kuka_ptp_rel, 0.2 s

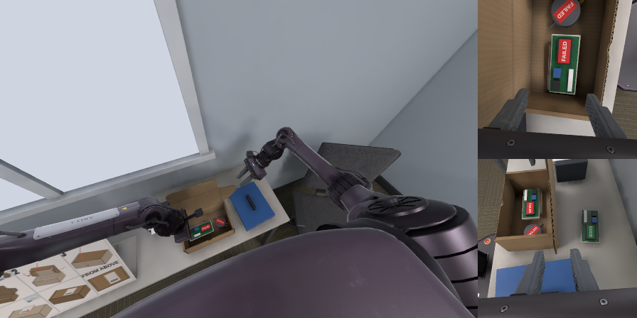R joints 25 37 -23 71 -83 -3 0, 477 -187 224, -1 70 -72, 100 1 0, 32. L joints 70 35 -115 103 -46 -29 58, 384 95 155, 15 -11 -98, -99 2 -16, 71. Torso joints 933. Base. Camera 126 -30 877, 57 -24 -79, -38 -92 0

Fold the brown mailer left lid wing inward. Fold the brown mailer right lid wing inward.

R: PTP_REL {A1 0.03, A2 -0.01, A3 -0.02, A4 -0.09, A5 0.00, A6 0.01, A7 -0.05}
L: PTP_REL {A1 4.88, A2 9.86, A3 0.05, A4 6.68, A5 1.09, A6 5.88, A7 -4.00}
L: GRIP(32.0)
